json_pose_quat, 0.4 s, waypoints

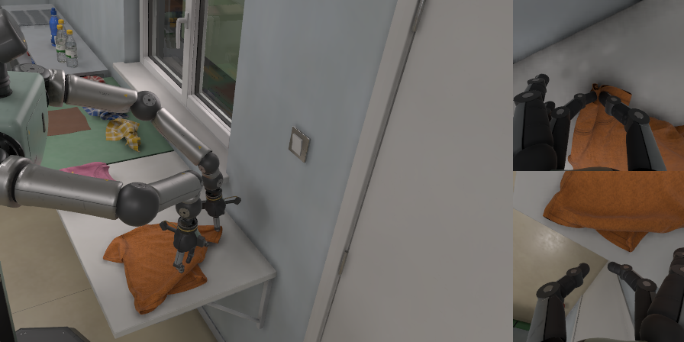R 547 -87 915, 0 1 -100, 51 86 0, 27, tips 0 -23 145, 23 103 129, 0 22 146, -23 102 129. L 682 215 810, 16 7 -98, -4 -100 -7, 0, tips 0 9 145, 23 -79 145, 0 -9 146, -23 -77 145. Base. Camera 467 -1229 2049, 19 81 -55, 98 -14 12
{"right": {"position": [0.547, -0.087, 0.915], "rotation": [0.002, -0.263, -0.965, -0.003], "gripper": 0.027, "thumb": [0.000, -0.023, 0.145], "index": [0.023, 0.103, 0.129], "middle": [0.000, 0.022, 0.146], "ring": [-0.023, 0.102, 0.129]}, "left": {"position": [0.682, 0.215, 0.810], "rotation": [0.034, -0.996, 0.021, -0.081], "gripper": 0.000, "thumb": [0.000, 0.009, 0.145], "index": [0.023, -0.079, 0.145], "middle": [0.000, -0.009, 0.146], "ring": [-0.023, -0.077, 0.145]}, "base": [0.000, 0.000, 0.000]}

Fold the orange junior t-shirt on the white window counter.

{"right": {"position": [0.576, -0.054, 0.915], "rotation": [-0.001, -0.394, -0.919, -0.005], "ring": [-0.023, 0.102, 0.130]}, "left": {"position": [0.682, 0.215, 0.809], "thumb": [0.000, -0.017, 0.129], "middle": [0.000, 0.029, 0.121]}, "base": [0.000, 0.000, -0.001]}
